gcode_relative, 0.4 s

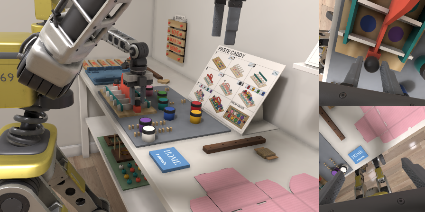R 420 -200 407, 0 0 -100, -19 -98 0, 110. L 314 284 67, 0 0 -100, 95 31 0, 34. Base. Camera 131 -798 487, 23 90 -37, 97 -23 6

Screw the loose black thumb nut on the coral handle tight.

T2 G91 G1 X0.0 Y0.0 Z0.0 A0.0 B0.0 C0.3 S0.3
